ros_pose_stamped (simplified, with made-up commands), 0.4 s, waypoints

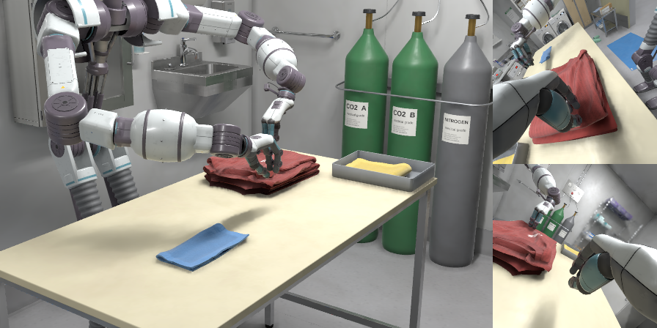R 745 -44 127, 5 49 -87, 9 86 49, 6, tips 21 44 153, 29 72 154, 6 71 155. L 506 333 84, -1 0 -100, -17 99 0, 14, tips 21 -40 153, 30 -75 155, 6 -75 155. Base. Camera 1875 -1728 764, -56 78 -29, 81 58 0
right_pose: {position: {x: 0.7446, y: -0.0436, z: 0.1270}, orientation: {x: 0.051, y: 0.965, z: 0.255, w: 0.015}}
right_gripper: {position: 0.0064}
right_thumb: {thumb_x: 0.0213, thumb_y: 0.0444, thumb_z: 0.1531}
right_index: {index_x: 0.0293, index_y: 0.0716, index_z: 0.1542}
right_middle: {middle_x: 0.0059, middle_y: 0.0709, middle_z: 0.1548}
left_pose: {position: {x: 0.5059, y: 0.3331, z: 0.0842}, orientation: {x: 0.083, y: -0.997, z: -0.001, w: 0.003}}
left_gripper: {position: 0.0144}
left_thumb: {thumb_x: 0.0208, thumb_y: -0.0403, thumb_z: 0.1532}
left_index: {index_x: 0.0299, index_y: -0.0750, index_z: 0.1548}
left_middle: {middle_x: 0.0059, middle_y: -0.0752, middle_z: 0.1549}
base: {forward: 0.0000, left: 0.0000, turn_left: 0.000}

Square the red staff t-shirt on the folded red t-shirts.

right_pose: {position: {x: 0.7445, y: -0.0436, z: 0.1269}, orientation: {x: 0.051, y: 0.965, z: 0.255, w: 0.015}}
right_thumb: {thumb_x: 0.0212, thumb_y: 0.0450, thumb_z: 0.1532}
right_index: {index_x: 0.0293, index_y: 0.0715, index_z: 0.1542}
right_middle: {middle_x: 0.0059, middle_y: 0.0713, middle_z: 0.1548}
left_pose: {position: {x: 0.5092, y: 0.3307, z: 0.1041}, orientation: {x: 0.083, y: -0.997, z: -0.001, w: 0.003}}
left_gripper: {position: 0.0147}
left_thumb: {thumb_x: 0.0206, thumb_y: -0.0402, thumb_z: 0.1532}
left_index: {index_x: 0.0299, index_y: -0.0749, index_z: 0.1549}
left_middle: {middle_x: 0.0059, middle_y: -0.0751, middle_z: 0.1550}
